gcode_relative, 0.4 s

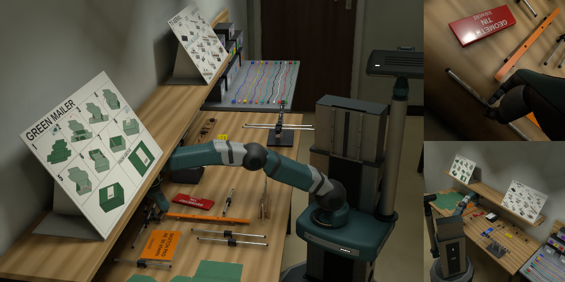R 485 -512 21, 25 -55 -80, -33 73 -60, 3, tips 15 33 125, 16 60 126, 7 43 74. Base. Camera 1453 547 1025, -71 -54 -45, -58 81 -7

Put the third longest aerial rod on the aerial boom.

G91 G1 X0.0 Y0.0 Z0.0 A0.0 B0.0 C0.0 S0.0
M100 (thumb) 0.1 6.0 0.0
M100 (index) 1.4 -5.6 0.0
